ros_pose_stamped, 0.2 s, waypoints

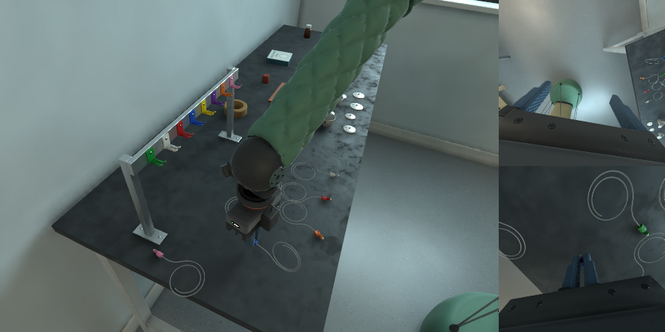R 828 -572 833, 0 2 -100, -92 -38 -1, 9. L 694 -108 1205, 0 0 -100, 0 -100 0, 110. Camera 1022 -309 1349, -40 -60 -69, -86 50 6
right_pose: {position: {x: 0.8281, y: -0.5715, z: 0.8330}, orientation: {x: -0.831, y: 0.556, z: 0.008, w: 0.009}}
right_gripper: {position: 0.0086}
left_pose: {position: {x: 0.6935, y: -0.1078, z: 1.2054}, orientation: {x: -1.000, y: 0.000, z: 0.001, w: 0.001}}
left_gripper: {position: 0.1100}

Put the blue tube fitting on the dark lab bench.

right_pose: {position: {x: 0.8286, y: -0.5716, z: 0.8143}, orientation: {x: -0.830, y: 0.556, z: 0.032, w: 0.022}}
right_gripper: {position: 0.0000}
left_pose: {position: {x: 0.6933, y: -0.1079, z: 1.2053}, orientation: {x: -1.000, y: 0.000, z: 0.001, w: 0.002}}
